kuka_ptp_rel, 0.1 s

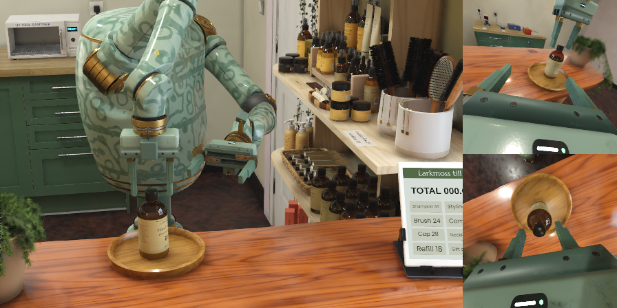R joints 139 3 121 113 32 58 143, 288 -521 152, 0 -1 -100, 91 41 -1, 59. L joints 54 -11 -78 77 -114 20 -28, 347 -336 126, 4 -99 -14, -100 -4 0, 109. Torso joints 499. Camera 930 -1665 698, -36 87 -34, 93 38 0

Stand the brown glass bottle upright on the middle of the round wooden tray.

R: PTP_REL {A1 1.81, A2 -0.84, A3 -0.27, A4 0.47, A5 -2.17, A6 0.75, A7 1.06}
L: PTP_REL {A1 0.00, A2 -0.04, A3 0.03, A4 0.02, A5 -0.21, A6 0.06, A7 0.15}
